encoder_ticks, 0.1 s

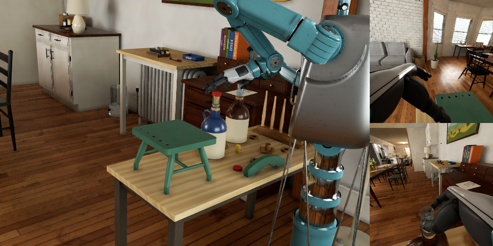R joints 15 23 15 92 29 -53 47, 567 -420 309, 53 46 -71, 67 -74 1, 17, tips 17 23 124, 15 65 125, 7 44 64. L joints 121 13 -136 143 60 -104 -135, 396 198 439, 71 -9 -70, -18 -98 -6, 96, tips 15 12 123, 21 -106 124, 4 -106 125. Torso joints 381. Base. Camera -229 1414 763, 50 -80 -33, -84 -54 5
2218,2309,2222,3091,2375,1447,2587,17,17,23,124,15,65,125,7,44,64,3421,2197,504,3680,2726,870,507,96,15,12,123,21,-106,124,4,-106,125,381,0,0,2048

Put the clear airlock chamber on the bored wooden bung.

2217,2303,2215,3057,2375,1471,2574,2,20,64,106,23,25,104,7,45,63,3422,2196,505,3674,2728,873,500,96,15,12,123,21,-106,124,4,-106,125,381,0,0,2048
